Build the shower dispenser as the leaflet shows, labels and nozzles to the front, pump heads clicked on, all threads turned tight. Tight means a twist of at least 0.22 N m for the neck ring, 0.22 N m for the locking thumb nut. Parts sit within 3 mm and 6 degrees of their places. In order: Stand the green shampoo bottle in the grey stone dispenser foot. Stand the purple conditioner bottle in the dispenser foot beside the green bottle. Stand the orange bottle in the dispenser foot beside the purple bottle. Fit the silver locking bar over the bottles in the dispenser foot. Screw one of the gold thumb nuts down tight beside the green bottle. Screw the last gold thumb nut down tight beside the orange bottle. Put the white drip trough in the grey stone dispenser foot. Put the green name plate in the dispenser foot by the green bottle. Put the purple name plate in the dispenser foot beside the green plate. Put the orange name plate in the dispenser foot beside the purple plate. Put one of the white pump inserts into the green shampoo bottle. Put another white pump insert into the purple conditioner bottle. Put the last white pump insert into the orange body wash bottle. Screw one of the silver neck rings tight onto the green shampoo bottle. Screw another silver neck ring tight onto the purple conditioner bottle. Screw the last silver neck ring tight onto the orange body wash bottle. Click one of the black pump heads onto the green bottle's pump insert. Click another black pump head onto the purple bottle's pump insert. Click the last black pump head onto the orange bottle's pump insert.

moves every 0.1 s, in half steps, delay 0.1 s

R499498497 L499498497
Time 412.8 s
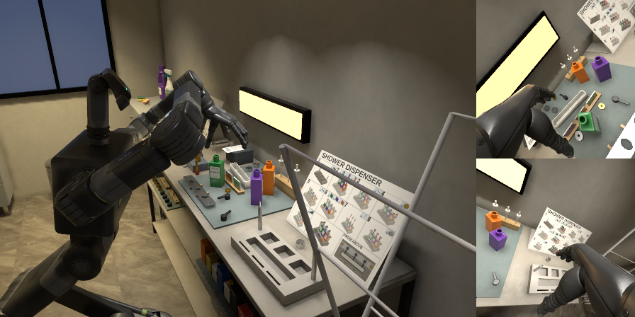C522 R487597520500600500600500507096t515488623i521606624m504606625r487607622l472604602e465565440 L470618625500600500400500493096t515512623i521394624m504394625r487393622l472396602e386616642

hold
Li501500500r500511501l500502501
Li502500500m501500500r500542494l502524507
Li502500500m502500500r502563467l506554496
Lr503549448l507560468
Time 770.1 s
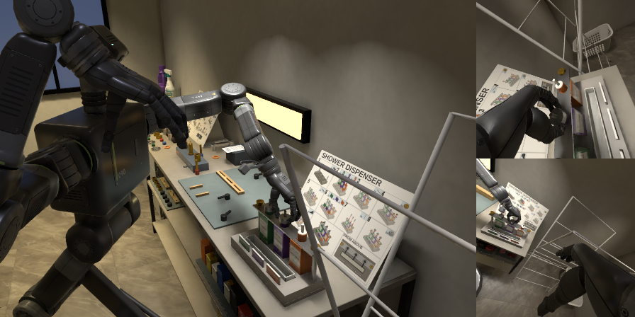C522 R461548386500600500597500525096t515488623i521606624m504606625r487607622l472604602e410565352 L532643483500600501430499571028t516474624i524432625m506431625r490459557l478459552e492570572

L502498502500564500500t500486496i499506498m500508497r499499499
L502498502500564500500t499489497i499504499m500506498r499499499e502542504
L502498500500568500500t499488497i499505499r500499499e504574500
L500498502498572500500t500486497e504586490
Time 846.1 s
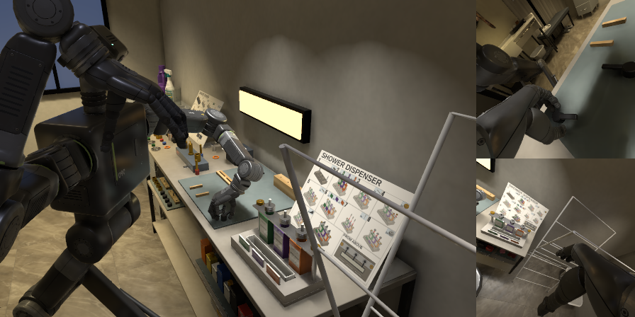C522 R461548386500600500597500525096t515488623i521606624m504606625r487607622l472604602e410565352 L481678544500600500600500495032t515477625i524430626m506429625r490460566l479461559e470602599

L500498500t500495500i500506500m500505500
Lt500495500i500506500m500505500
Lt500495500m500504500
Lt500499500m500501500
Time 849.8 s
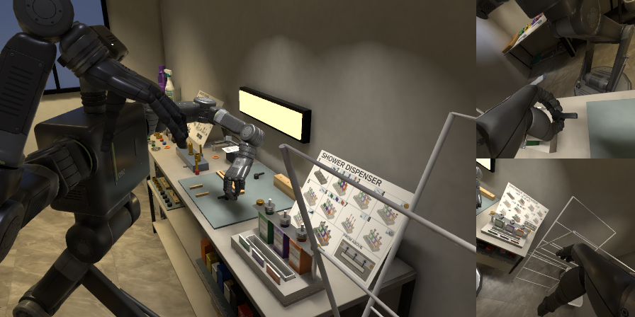C522 R461548386500600500597500525096t515488623i521606624m504606625r487607622l472604602e410565352 L493649531501600499551500586014t515468624i525439625m506439625r490458556l478458551e460590609

L517482485498462500500
L517482483500464500500
L515482483500464500500e494486506
L515482483498462500500
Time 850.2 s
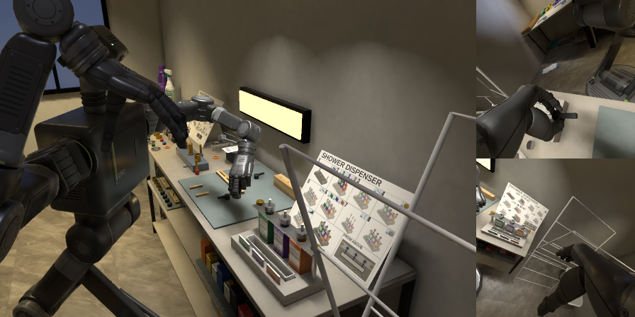C522 R461548386500600500597500525096t515488623i521606624m504606625r487607622l472604602e410565352 L497645528501600499526501597014t515468624i525439625m506439625r490458556l478458551e459588611

L517482483498462500500
L519484481500464500500
L519482481500464498500
L519482479498462498500
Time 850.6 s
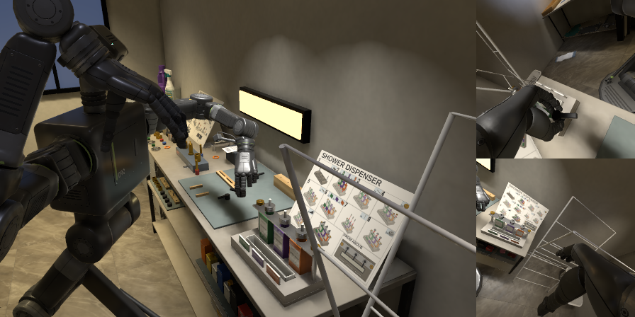C522 R461548386500600500597500525096t515488623i521606624m504606625r487607622l472604602e410565352 L500642524501600499498501600014t515468624i525439625m506439625r490458556l478458551e458587611

L519482479498462500500
L521484477498464500500
L523484477498464500500
L523484475500462500500
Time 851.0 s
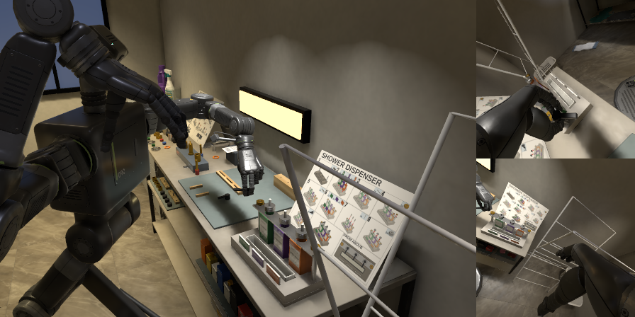C522 R461548386500600500597500525096t515488623i521606624m504606625r487607622l472604602e410565352 L505638519502600498471502596014t515468624i525439625m506439625r490458556l478458551e460587610

L525482475500462500500
L527484471498462500500
L527484469498462500500
L530484467498464500500e537498472
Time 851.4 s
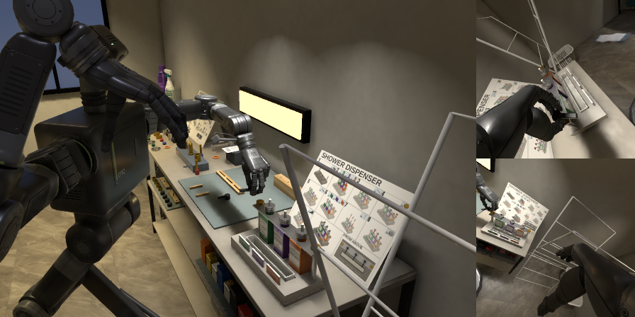C522 R461548386500600500597500525096t515488623i521606624m504606625r487607622l472604602e410565352 L510635513502600498446503584014t515468624i525439625m506439625r490458556l478458551e466588605

L532484467498464500500
L534484468498462500500
L532486467498462500500
L527494469498468500500
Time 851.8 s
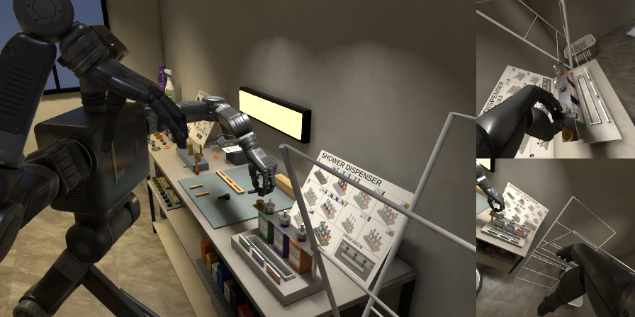C522 R461548386500600500597500525096t515488623i521606624m504606625r487607622l472604602e410565352 L517632506502600497425503566014t515468624i525439625m506439625r490458556l478458551e475588598

L521502477498474500500
L513504489500484500500
hold
hold
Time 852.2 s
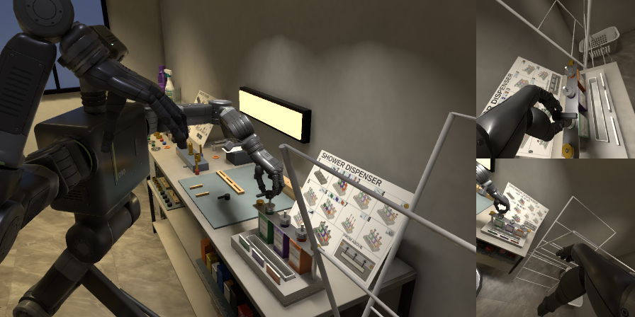C522 R461548386500600500597500525096t515488623i521606624m504606625r487607622l472604602e410565352 L521632502502600497416504553014t515468624i525439625m506439625r490458556l478458551e479589593

L498498502
Li496519492r500499500
hold
hold
L498498502
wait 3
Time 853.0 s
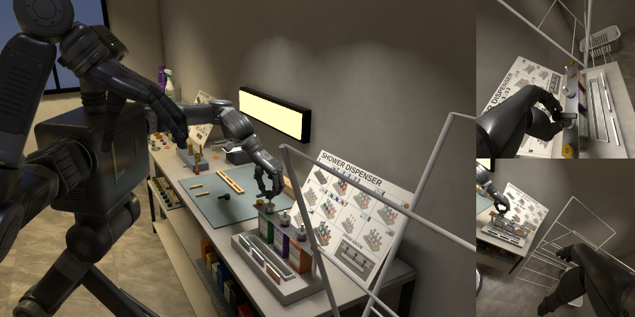C522 R461548386500600500597500525096t515488623i521606624m504606625r487607622l472604602e410565352 L521632502503600497416504554014t515468624i525439625m506439625r490457556l478458551e479589593

L502502502498502500500
L504506502
L502508502
L500510502
L500510502
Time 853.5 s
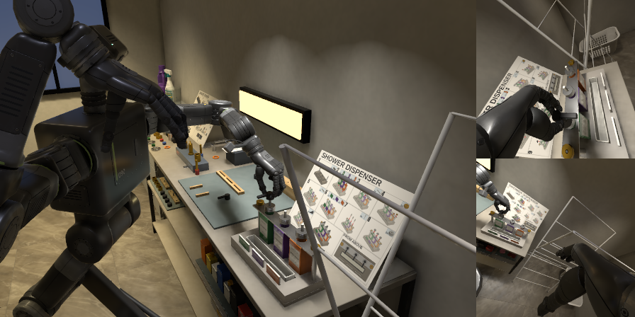C522 R461548386500600500597500525096t515488623i521606624m504606625r487607622l472604602e410565352 L521634502502600496416504554014t515468624i525439625m506439625r490457556l478458551e479590594

L498510502
hold
hold
hold
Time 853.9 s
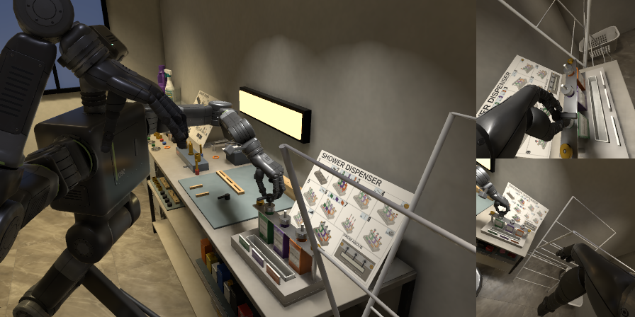C522 R461548386500600500597500525096t515488623i521606624m504606625r487607622l472604602e410565352 L521635502503600496416504554014t515468624i525439625m506439625r490457556l478458551e478591594

L500506500
L500512500
L498518502
L498522502
L498528502
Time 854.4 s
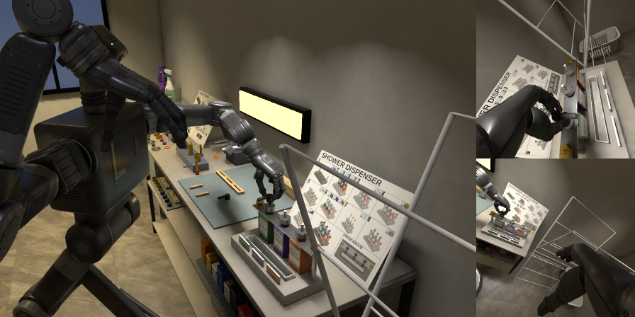C522 R461548386500600500597500525096t515488623i521606624m504606625r487607622l472604602e410565352 L522636502504600496416505554014t515468624i525439625m506439625r490457556l478458551e478591594

L498532502
L498532502t504469486i496516493m499514493
hold
hold
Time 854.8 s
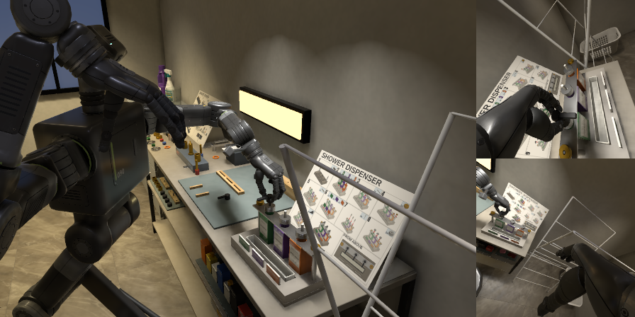C522 R460548386500600500597500525096t515488623i521606624m504606625r487607622l472604602e410565352 L521636502504600495416506554014t514468623i523439625m505439624r490457556l478458551e478592594

L500528504
L500514504
L500500504
L500494502
L500490502
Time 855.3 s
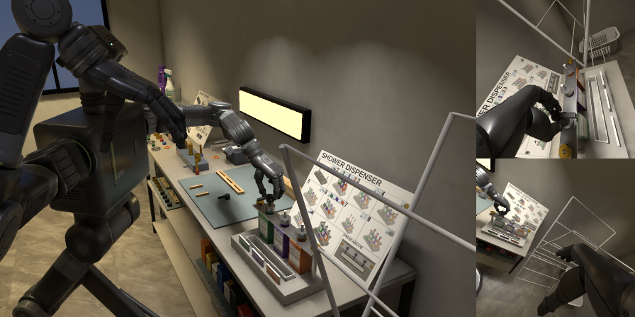C522 R461548386500600500597500525096t515488623i521606624m504606625r487607622l472604602e410566352 L521636502503600496416504554014t515468623i523438625m505438624r490457556l478458551e478591594

L498488502e502488500
hold
hold
hold
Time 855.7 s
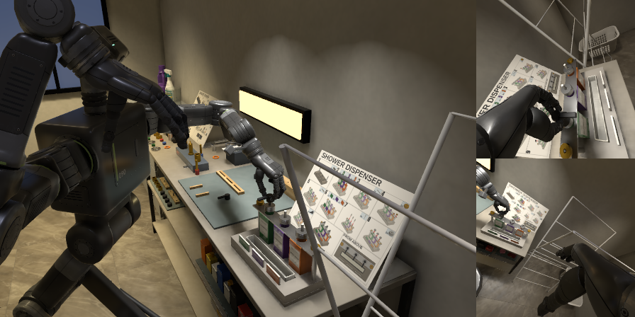C522 R461548386500600500597500525096t515488623i521606624m504606625r487607622l472604602e410565352 L521635502503600496416504554015t515467623i523438625m505438624r490457556l478458551e478590594

hold
L500492500
L500486500
L500488500
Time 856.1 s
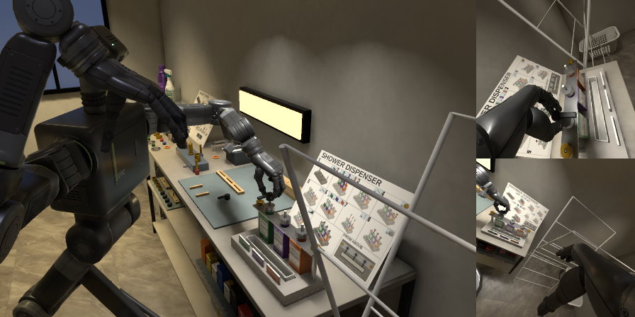C522 R461548386500600500597500525096t515488623i521606624m504606625r487607622l472604602e410566352 L521633502503600496416504554015t515467623i523438625m505438624r490457556l478458551e479589594

hold
L500498502
Lt503470487
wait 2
L500500502500502498500
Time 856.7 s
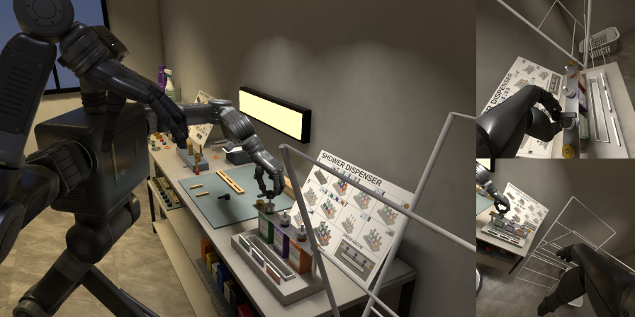C522 R461548386500600500597500525096t515488623i521606624m504606625r487607622l472604602e410566352 L521633502503600496416504554015t515467623i523438625m505438624r490457556l478458551e479589594

L500502502498504498500
L498506502498506500500
L498510502
L500512502
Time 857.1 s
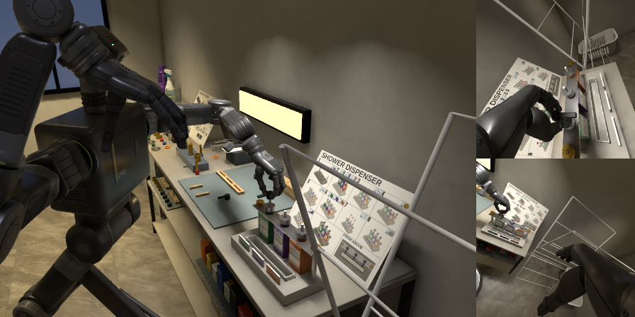C522 R461548386500600500597500525096t515488623i521606624m504606625r487607622l472604602e410566352 L521633502503600496418505557015t515467623i523438625m505438624r490457556l478458551e478590594

L500512502
hold
hold
hold
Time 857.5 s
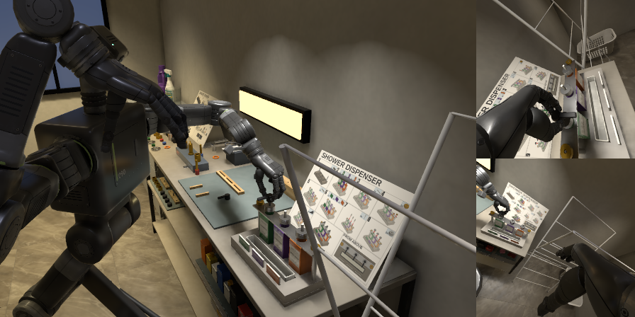C522 R461548386500600500597500525096t515488623i521606624m504606625r487607622l472604602e410566352 L521636502503600495418505557015t515467623i523438625m505438624r490457556l478458551e478590595

L500506502
L500514502
L498520502
L498526502
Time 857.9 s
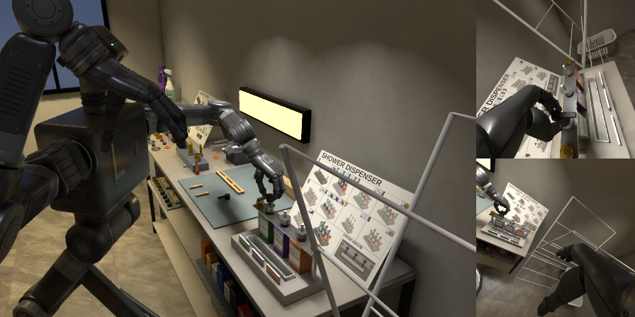C522 R461548386500600500597500525096t515488623i521606624m504606625r487607622l472604602e410566352 L521636502504600495418506557014t515468623i523438625m505438624r490457556l478458551e478591595

L500532502500498502500
L500536502
hold
hold
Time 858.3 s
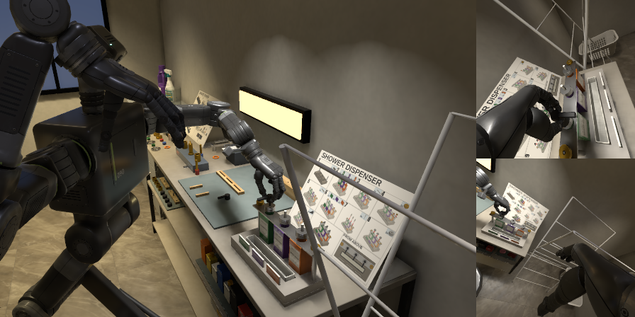C522 R460548386500600500597500525096t515488623i521606624m504606625r487607622l472604602e410566352 L521636502505600494418508556014t514467623i523438625m505438624r490457556l478458551e477592595

hold
L500532502
L498518504
L498504504
